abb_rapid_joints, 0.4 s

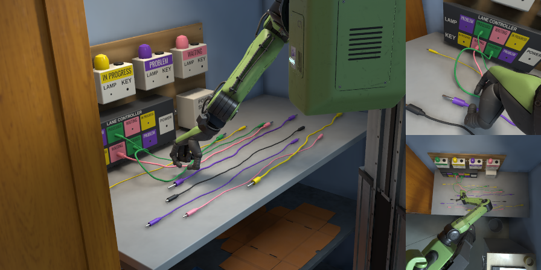R joints -51 73 111 -36 123, 319 -443 854, 19 25 -95, 66 -75 -7, 13, tips 17 27 106, 17 67 107, 6 44 74, -10 40 65. Torso joints 783. Base. Camera 395 850 1455, -10 -93 -36, -99 12 -6
MoveAbsJ [-51.1,73.4,111.4,-36.5,123.3], vmax, fine, tool0;
g_MoveTo 12.8;
Set_thumb [17.2,27.5,105.9];
Set_index [17.3,66.7,107.2];
Set_middle [6.2,43.8,73.9];
Set_ring [-10.0,40.1,65.3];
Set_torso [783.0];
Set_base [0.0,0.0,0.0];

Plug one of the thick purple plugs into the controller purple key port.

MoveAbsJ [-43.1,61.4,109.3,-34.8,109.2], vmax, fine, tool0;
g_MoveTo 13.9;
Set_thumb [17.2,26.8,106.0];
Set_index [17.3,66.7,108.2];
Set_middle [6.1,43.4,74.5];
Set_ring [-9.9,40.3,65.6];
